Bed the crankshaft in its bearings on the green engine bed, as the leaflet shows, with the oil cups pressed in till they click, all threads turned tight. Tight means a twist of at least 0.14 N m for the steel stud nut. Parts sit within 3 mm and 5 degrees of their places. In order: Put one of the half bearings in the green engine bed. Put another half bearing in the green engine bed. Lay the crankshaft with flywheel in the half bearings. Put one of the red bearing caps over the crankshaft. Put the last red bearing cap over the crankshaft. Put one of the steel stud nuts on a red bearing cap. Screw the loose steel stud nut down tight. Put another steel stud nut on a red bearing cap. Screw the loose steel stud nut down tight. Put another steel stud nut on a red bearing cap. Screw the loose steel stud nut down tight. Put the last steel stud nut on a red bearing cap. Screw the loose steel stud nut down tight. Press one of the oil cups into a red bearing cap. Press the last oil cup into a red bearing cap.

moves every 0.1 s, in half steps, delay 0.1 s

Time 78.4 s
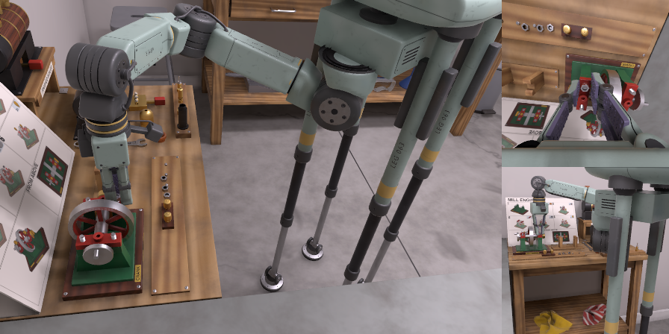C541 R450637385499600500537500407018e473595471

R497500502500396500493
R498500501500426500500
R498500501500458500500
R500500500500482500500
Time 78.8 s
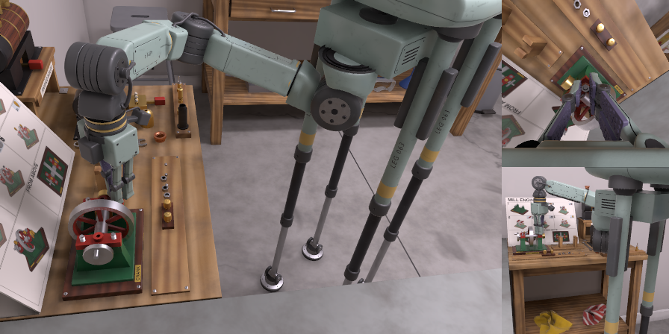C541 R449637386500600500585500448013e472599471

hold
hold
R502500499500546500500
R501500497500592500500e505476501
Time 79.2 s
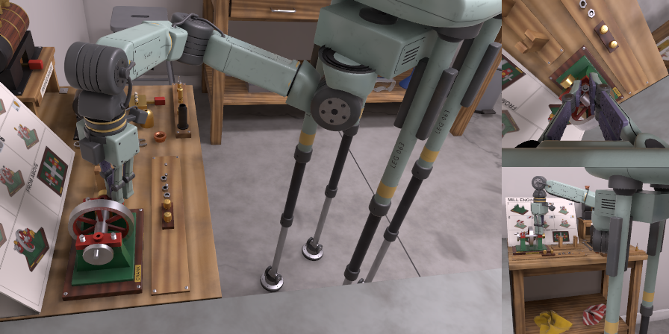C541 R449637386500600500585500448012e472599470

R502500496500612500500
R501500497500606500500
R501500497500578500500
R499500498500534500504
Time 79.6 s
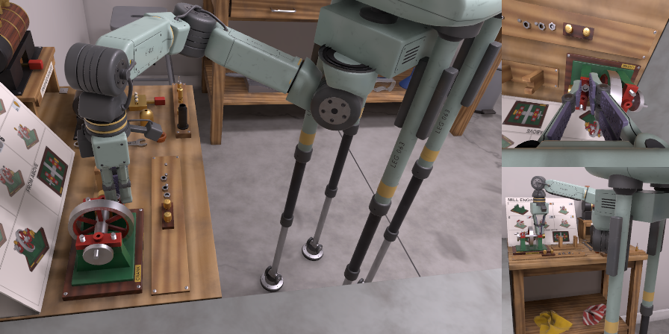C541 R449637386500600500521500402012e473594471

R500500500500470500500
R499500503500416500500
R498500504500390500500
R497500502500392500500
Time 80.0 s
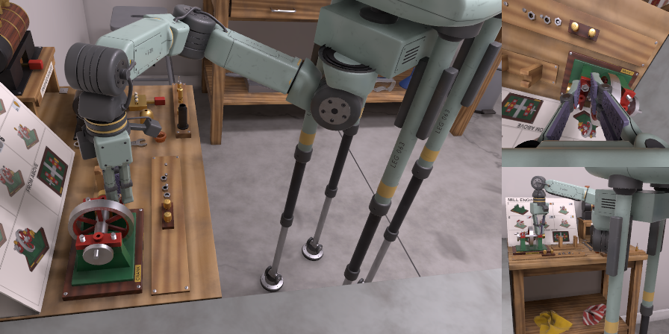C541 R449637386500600500563500422017e472597471

R498500501500416500500
R498502501500454500493
R501500502500520500500
R502500499500578500500
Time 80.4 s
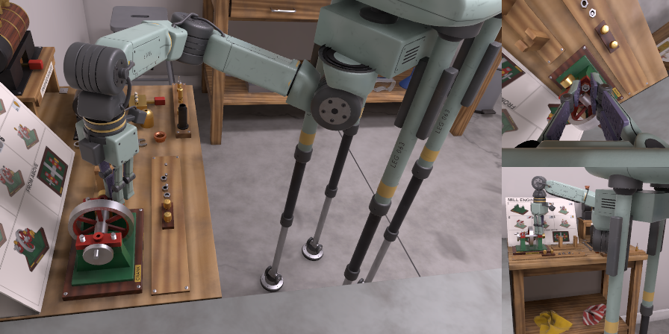C541 R449637386500600500584500445014e472599470

R503500498500608500500
R502500496500610500500
R502500499500584500500
R502498499500546500510
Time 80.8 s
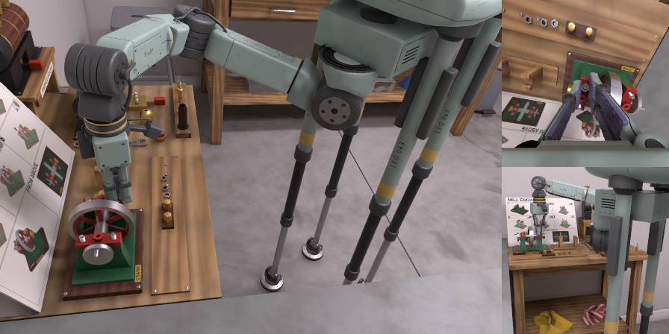C541 R449637386500600500532500405012e473595471

R500498500500480500504
R499500503500422500500
R498502504500392500500
R497500502500390500500
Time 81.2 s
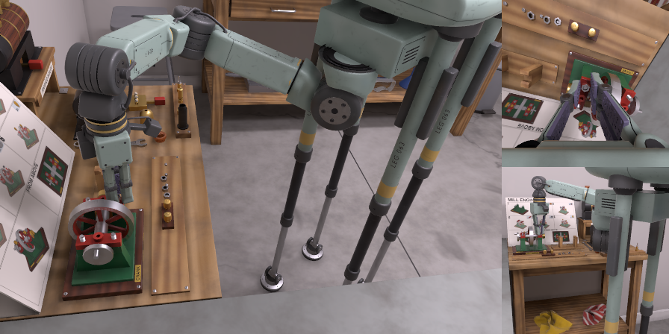C541 R449637386500600500563500422017e472597471

R498500501500418500500
R500500500500454500493e502492499
R500500500500518500500e512458504
R502500499500578500500
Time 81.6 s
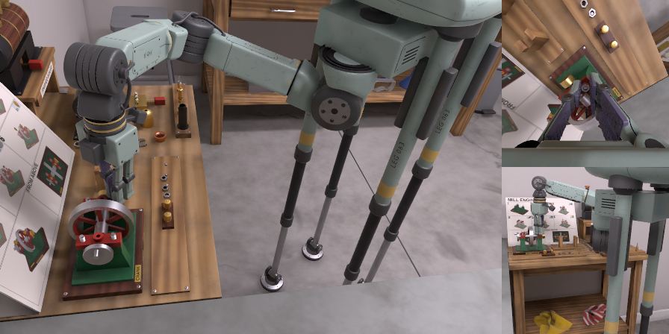C541 R449637386500600500584500445014e473595471

R503500498500610500500
R503500498500610500500
R502500499502586499500
R502498499502546499504
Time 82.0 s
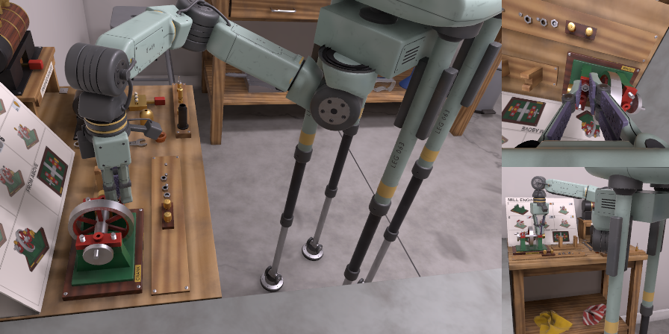C541 R449637386500600500532500405012e474591471

R500500500500482500500e495514499
R499500503500422500500
R498500504500392500500
R497500502500392500500
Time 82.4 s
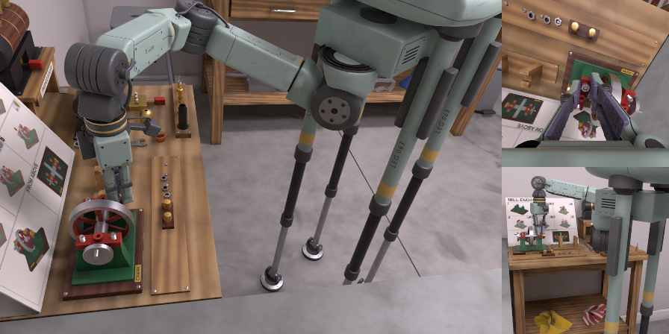C541 R449637386500600500553500415017e474592471

R498500501500414500500
R498502501500452500493
R502500499500518500500
R503500498500580500500
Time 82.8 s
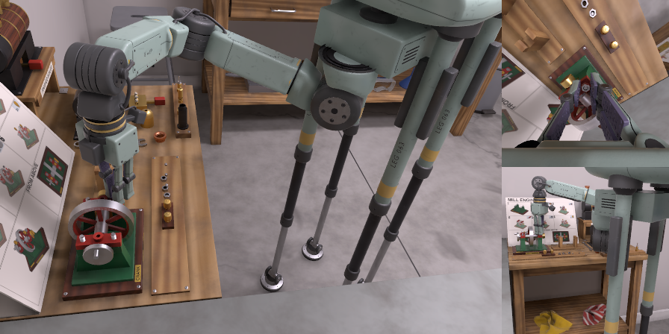C541 R449637386500600500587500451015e472596471

R503500498500610500500
R501498497500610500500
R501498497500586500500
R499498498500548500510
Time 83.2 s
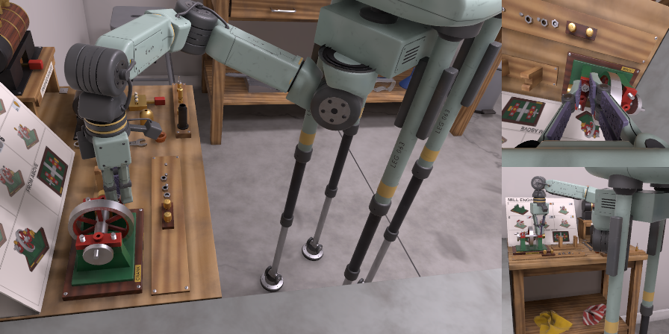C541 R449637386500600500526500403013e474592471

R500498500500480500504
R499498503500422500500
R499502503500392500500
R498502504500390500500
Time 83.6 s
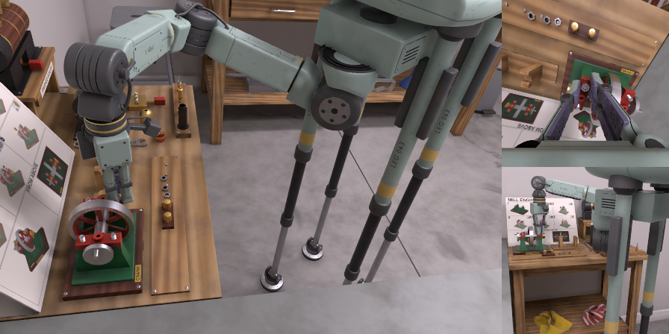C541 R449637386500600500553500415017e473593471

R499500503500414500500
R498500501500452500493
R500500500500518500500
R502502499500578500500
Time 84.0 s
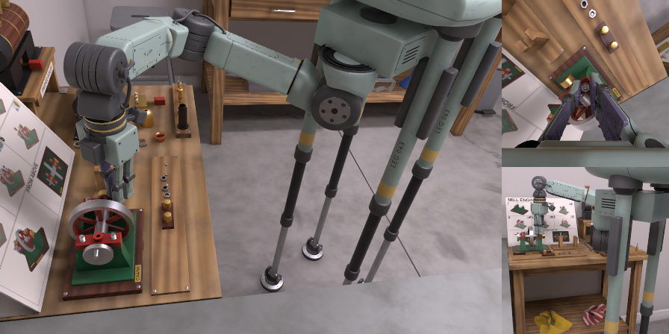C541 R449637386500600500584500445014e472597471

R502500496500608500500e509472504
R501500497500610500500
R501500497500586500500
R499500498500548500504
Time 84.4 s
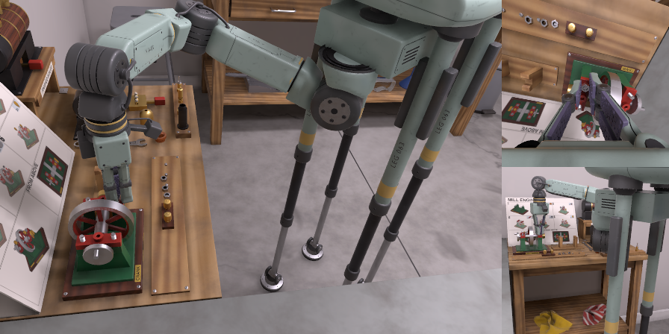C541 R449637386500600500532500405013e474592471

R500500500500482500500
R499500503500422500500
R499500503500390500500
R497500502500392500493
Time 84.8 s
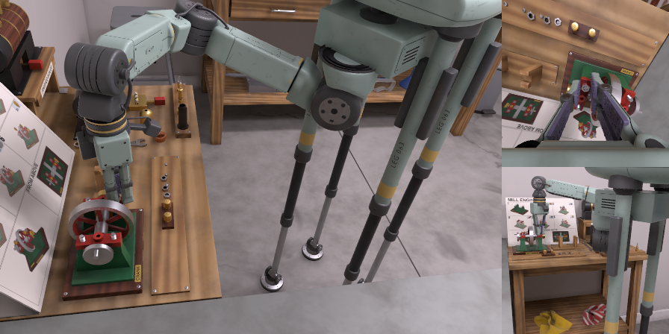C541 R449637386500600500553500415017e473593471

R498500501500424500500
R498500501500462500500
R500500500500484500500
hold
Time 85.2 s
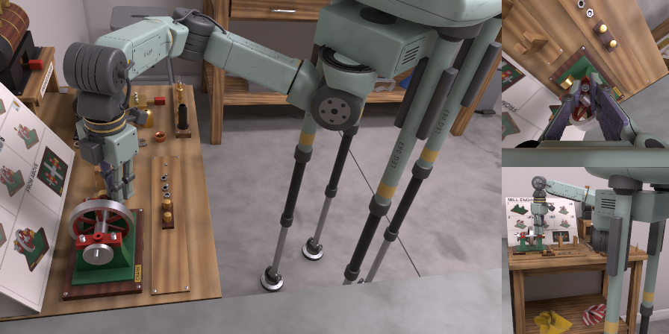C541 R449637386500600500587500450014e472597471

R500500500
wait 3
R502500499500546500500
R502500499500592500500
R503500498500612500500
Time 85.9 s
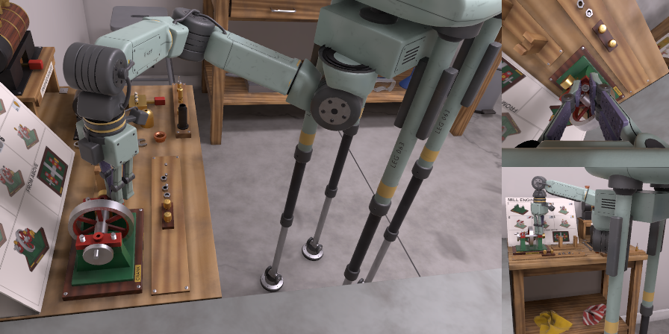C541 R449637386500600500580500440013e473596471

R502500496500608500500
R501500497500574500500e506478499
R499500498500530500510
R498500501500470500504
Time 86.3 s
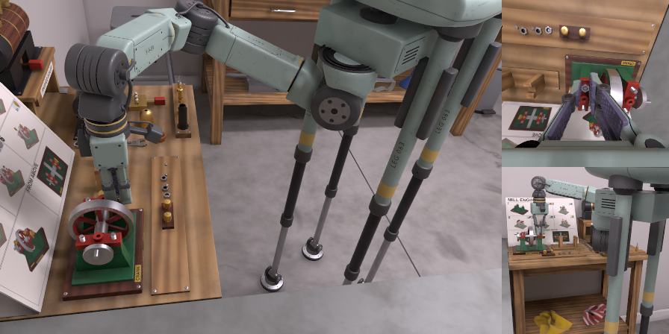C541 R449637386500600500521500402013e474592471

R499500503500418500500
R498500504500392500500
R497500502500390500500
R498500501500416500500
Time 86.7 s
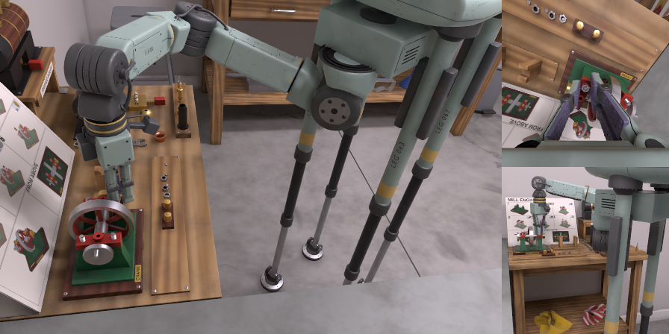C541 R449637386500600500562500422017e473595471

R500500500500454500493
R502500499501518502500
R502500499500578500500
R503500498500610500500
